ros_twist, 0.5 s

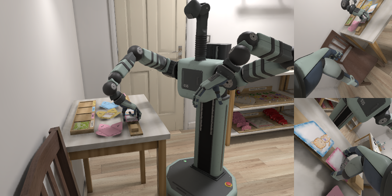R 494 -111 26, 0 0 -100, -85 53 0, 57, tips 13 5 104, 20 74 105, 5 75 105, -8 34 55. L 436 305 202, -1 0 -100, -77 64 0, 81, tips 13 10 103, 18 -89 104, 3 -89 105, -11 -90 102. Base. Camera 1106 718 476, -63 -71 -31, -74 67 -3

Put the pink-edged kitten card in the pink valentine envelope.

right_twist: {linear: {x: 0.000, y: -0.001, z: 0.022}, angular: {x: 0.00, y: 0.00, z: 0.00}}
right_gripper: {position: 0.051}
right_thumb: {thumb_x: 0.000, thumb_y: 0.006, thumb_z: 0.000}
right_index: {index_x: 0.000, index_y: -0.003, index_z: 0.000}
right_middle: {middle_x: 0.000, middle_y: -0.003, middle_z: 0.000}
right_ring: {ring_x: 0.000, ring_y: 0.001, ring_z: -0.003}
left_twist: {linear: {x: 0.000, y: 0.000, z: 0.000}, angular: {x: 0.00, y: 0.00, z: 0.00}}
left_gripper: {position: 0.081}
left_thumb: {thumb_x: 0.000, thumb_y: 0.000, thumb_z: 0.000}
left_index: {index_x: 0.000, index_y: 0.000, index_z: 0.000}
left_middle: {middle_x: 0.000, middle_y: 0.000, middle_z: 0.000}
left_ring: {ring_x: 0.000, ring_y: 0.000, ring_z: 0.000}
cmd_vel: {linear: {x: 0.000, y: 0.000}, angular: {z: 0.000}}
